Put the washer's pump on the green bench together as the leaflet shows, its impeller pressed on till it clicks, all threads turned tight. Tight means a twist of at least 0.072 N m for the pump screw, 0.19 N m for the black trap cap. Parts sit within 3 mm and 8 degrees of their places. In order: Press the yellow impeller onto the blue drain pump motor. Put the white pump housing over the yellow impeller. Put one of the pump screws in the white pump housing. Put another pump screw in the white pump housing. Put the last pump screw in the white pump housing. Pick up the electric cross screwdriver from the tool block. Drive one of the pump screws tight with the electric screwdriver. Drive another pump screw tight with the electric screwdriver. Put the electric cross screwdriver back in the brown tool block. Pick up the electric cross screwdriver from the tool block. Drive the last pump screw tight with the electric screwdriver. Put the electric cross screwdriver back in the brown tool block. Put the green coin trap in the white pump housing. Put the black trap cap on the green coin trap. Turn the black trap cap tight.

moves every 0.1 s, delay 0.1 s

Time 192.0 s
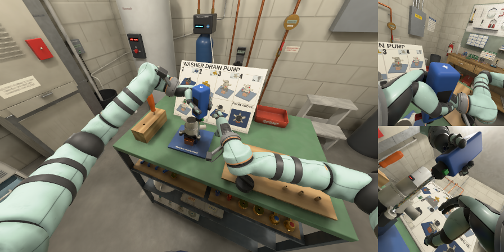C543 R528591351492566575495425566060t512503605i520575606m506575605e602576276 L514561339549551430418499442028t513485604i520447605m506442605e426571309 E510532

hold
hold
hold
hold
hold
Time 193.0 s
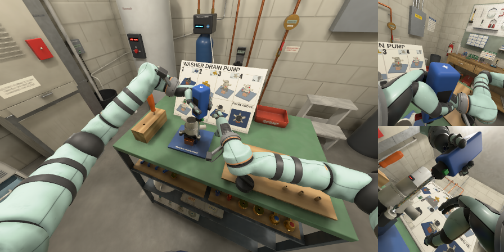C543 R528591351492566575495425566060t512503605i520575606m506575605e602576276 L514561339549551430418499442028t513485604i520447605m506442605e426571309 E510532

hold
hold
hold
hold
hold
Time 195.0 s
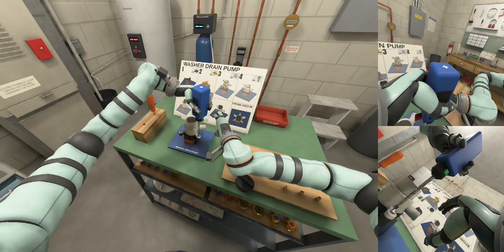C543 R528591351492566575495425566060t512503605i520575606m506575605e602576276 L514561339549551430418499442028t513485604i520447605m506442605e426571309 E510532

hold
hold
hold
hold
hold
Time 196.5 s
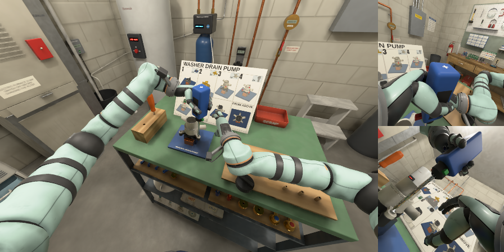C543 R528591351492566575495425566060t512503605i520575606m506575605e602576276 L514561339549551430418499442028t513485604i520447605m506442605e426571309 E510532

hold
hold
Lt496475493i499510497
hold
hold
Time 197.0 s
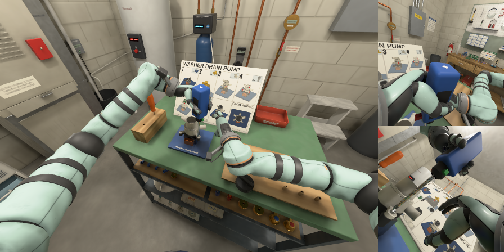C543 R528591351492566575495425566060t512503605i520575606m506575605e602576276 L514561339549551430418499442028t513485604i521447605m506442605e426571309 E510532

hold
hold
hold
hold
hold
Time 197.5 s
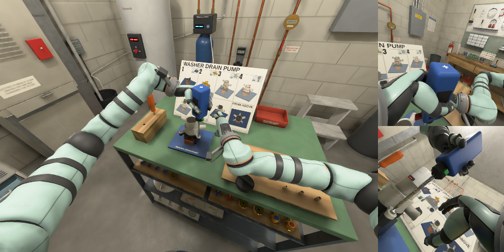C543 R528591351492566575495425566060t512503605i520575606m506575605e602576276 L514561339549551430418499442028t513485604i521447605m506442605e426571309 E510532

hold
hold
hold
hold
hold
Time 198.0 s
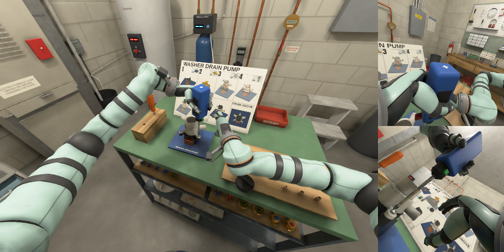C543 R528591351492566575495425566060t512503605i520575606m506575605e602576276 L514561339549551430418499442028t513485604i521447605m506442605e426571309 E510532

hold
hold
hold
hold
hold
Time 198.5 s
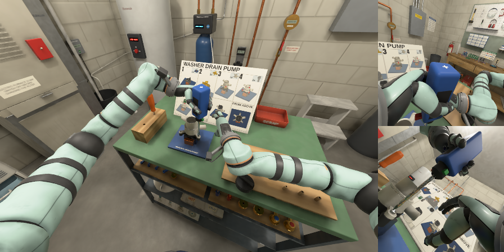C543 R528591351492566575495425566060t512503605i520575606m506575605e602576276 L514561339549551430418499442028t513485604i521447605m506442605e426571309 E510532

hold
hold
hold
hold
hold
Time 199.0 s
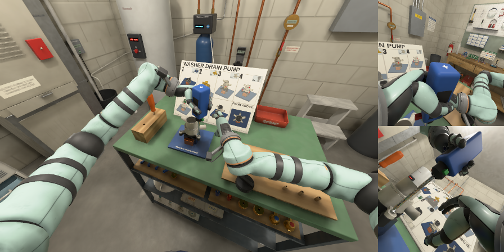C543 R528591351492566575495425566060t512503605i520575606m506575605e602576276 L514561339549551430418499442028t513485604i521447605m506442605e426571309 E510532

hold
hold
hold
hold
hold
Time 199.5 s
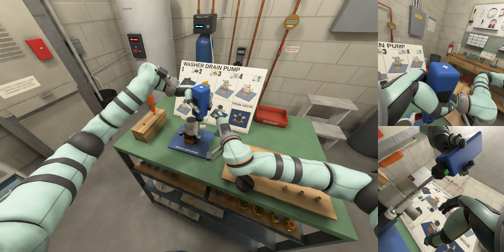C543 R528591351492566575495425566060t512503605i520575606m506575605e602576276 L514561339549551430418499442028t513485604i521447605m506442605e426571309 E510532

hold
hold
hold
hold
hold
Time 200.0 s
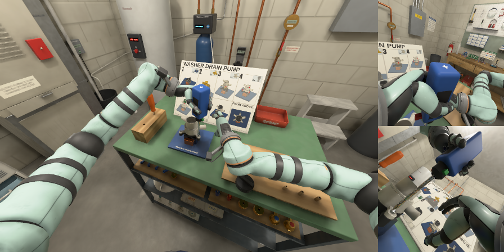C543 R528591351492566575495425566060t512503605i520575606m506575605e602576276 L514561339549551430418499442028t513485604i521447605m506442605e426571309 E510532

hold
Lt497475493
hold
hold
hold
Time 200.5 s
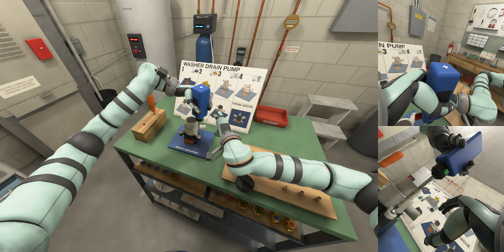C543 R528591351492566575495425566060t512503605i520575606m506575605e602576276 L514561339549551430418499442028t513485604i521447605m506442605e426571309 E510532

hold
hold
hold
hold
hold
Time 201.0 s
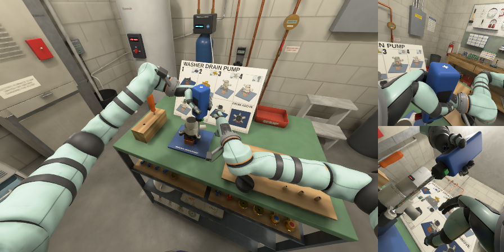C543 R528591351492566575495425566060t512503605i520575606m506575605e602576276 L514561339549551430418499442028t513485604i521447605m506442605e426571309 E510532

hold
hold
L500502500
L500500500
L499499500
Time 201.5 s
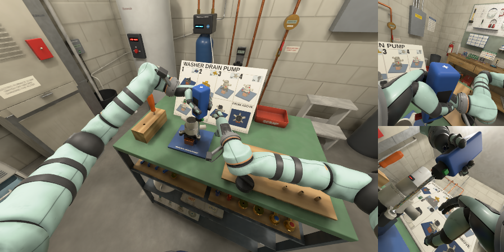C543 R528591351492566575495425566060t512503605i520575606m506575605e602576275 L514561339549551430418499442028t513485604i521447605m506442605e427570309 E510532

L499497499
L500494498t502476493m498517493
L500492498
L500493498t506476494
hold
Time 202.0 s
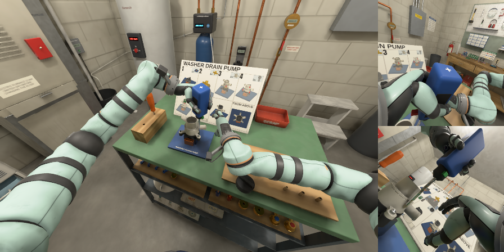C543 R528591351492566575495425566060t512503605i520575606m506575605e602576275 L514559338549551430418499442027t508484603i521447605m504442605e426569309 E510532

hold
L499498499
Lt506476494i498510497m500515494
hold
hold
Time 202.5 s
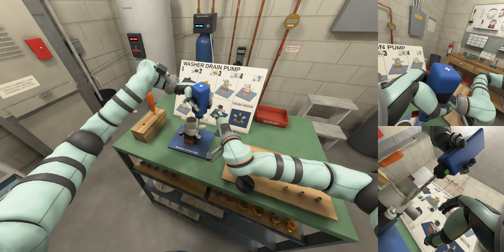C543 R528591351492566575495425566060t512503605i520575606m506575605e602576275 L514559338549551430418499442027t510484603i520447605m504443605e426569309 E510532

L500497496497500500500
L500497494494500499500
L500499496496500499500
L500500498t505475494i499511497
L500500498
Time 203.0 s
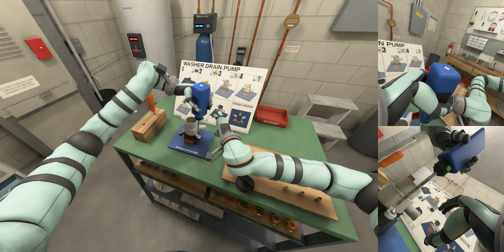C543 R528591351492566575495425566060t512503605i520575606m506575605e602576275 L514559337550547427418496442027t511485603i520447605m504443605e426570308 E510532

L500499498500500500500
hold
hold
L500498500500500499500
L500498501500500498500
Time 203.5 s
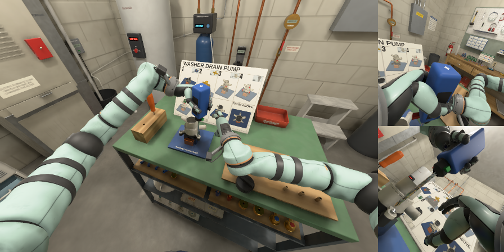C543 R528591351492566575495425566060t512503605i520575606m506575605e602576275 L514559337550546426418497443027t511484603i520447605m504443605e426571308 E510532

hold
Lt506475494
hold
hold
hold
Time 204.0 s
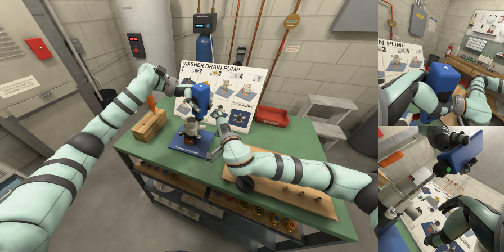C543 R528591351492566575495425566060t512503605i520575606m506575605e602576275 L514559337551545426418498442027t513485604i520447605m504443605e426571308 E510532

L501498501
L502498503
L502498501501500500500
hold
L499498499
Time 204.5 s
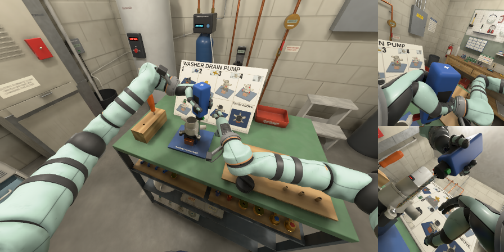C543 R528591351492566575495425566060t512503605i520575606m506575605e602576275 L515559338551545427418498443027t513485604i520447605m504443605e427571309 E510532

L499498499
hold
L500499498
L500500498
L500501499
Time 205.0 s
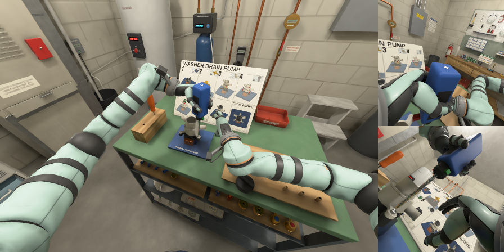C543 R528591351492566575495425566060t512503605i520575606m506575605e602576275 L515560338551545427418498442027t513485604i520447605m504443605e427571309 E510532

L500501499
L500501499
L500500498
hold
hold
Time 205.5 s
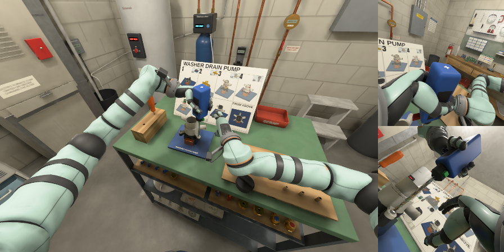C543 R528591351492566575495425566060t512503605i520575606m506575605e602576275 L515561339551545427418498442027t513485604i521447605m504443605e427572308 E510532

hold
L500500499
L500501499
L499502499
L499502499t502475493i498512496
hold
L499502500
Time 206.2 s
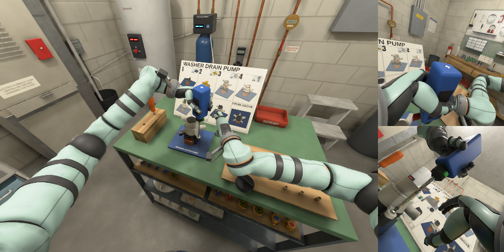C543 R528591351492566575495425566060t512503605i520575606m506575605e602576275 L515562339551546427418499442027t514485604i521447605m504443605e427572309 E510532

L499502500
hold
hold
hold
hold
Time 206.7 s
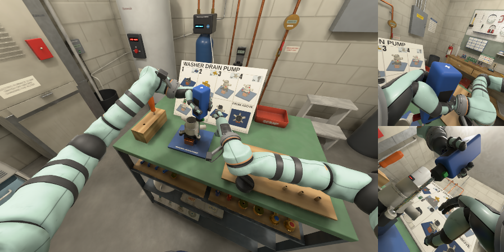C543 R528591351492566575495425566060t512503605i520575606m506575605e602576275 L515562339551546427418499442026t514484604i521448604m504444605e427572309 E510532

hold
hold
Lt499479494i497512497m501509496
hold
hold
